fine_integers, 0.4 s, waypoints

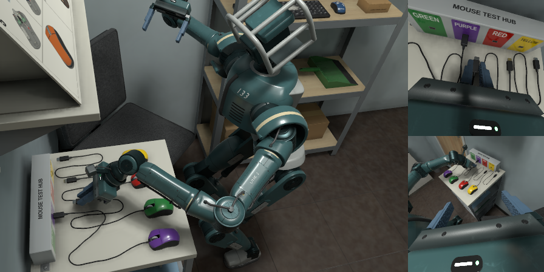R 340 -178 338, 53 63 -57, 79 -61 6, 110. L 660 218 45, 72 -6 -69, -7 -100 1, 15. Base. Camera 608 942 1051, -27 -64 -72, -95 29 10
33988,-17771,33827,-22224,-11407,-12109,11000,66011,21769,4539,28591,-978,12147,1462,0,0,0

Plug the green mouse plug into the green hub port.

33985,-17758,33830,-22225,-11409,-12109,11000,68515,28524,6680,28710,-589,12157,0,-5,-1,0
